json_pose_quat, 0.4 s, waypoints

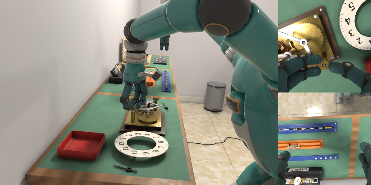R 416 -338 212, 0 0 -100, 0 100 0, 126, tips 0 -75 146, 12 74 147, -12 74 147. L 507 152 69, 0 -1 -100, 41 91 0, 11, tips 0 15 129, 12 -13 131, -12 -13 131. Base. Camera 445 903 355, 6 -95 -30, -100 -8 5
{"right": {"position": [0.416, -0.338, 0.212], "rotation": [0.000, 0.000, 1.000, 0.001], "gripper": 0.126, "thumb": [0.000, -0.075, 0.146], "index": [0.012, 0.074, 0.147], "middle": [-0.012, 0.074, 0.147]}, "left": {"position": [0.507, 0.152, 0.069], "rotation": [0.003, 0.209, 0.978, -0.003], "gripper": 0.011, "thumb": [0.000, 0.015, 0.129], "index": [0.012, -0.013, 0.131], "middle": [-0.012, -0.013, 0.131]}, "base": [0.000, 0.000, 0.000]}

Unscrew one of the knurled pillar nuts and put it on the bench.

{"right": {"position": [0.417, -0.337, 0.213]}, "left": {"position": [0.507, 0.152, 0.068], "rotation": [0.001, -0.234, 0.972, -0.003], "gripper": 0.000, "thumb": [0.000, 0.011, 0.127], "index": [0.012, -0.008, 0.129], "middle": [-0.012, -0.010, 0.129]}, "base": [0.001, 0.001, 0.000]}
